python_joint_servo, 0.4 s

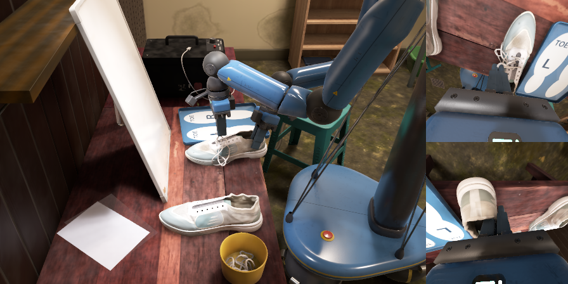R joints -39 -5 95 10 -64 2, 383 72 57, 24 38 -89, -58 79 19, 9. L joints -10 13 93 -1 -112 -144, 480 148 143, -11 3 -99, 44 -89 -8, 1. Torso joints 497. Base. Camera 239 1090 825, 22 -77 -60, -96 -28 1
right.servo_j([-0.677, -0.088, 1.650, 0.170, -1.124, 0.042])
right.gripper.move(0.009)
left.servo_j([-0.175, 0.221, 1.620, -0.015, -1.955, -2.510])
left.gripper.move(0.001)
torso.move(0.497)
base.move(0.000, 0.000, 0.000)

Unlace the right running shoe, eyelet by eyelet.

right.servo_j([-0.681, -0.090, 1.642, 0.163, -1.115, 0.046])
right.gripper.move(0.000)
left.servo_j([-0.101, 0.319, 1.325, 0.007, -1.951, -2.568])
left.gripper.move(0.000)
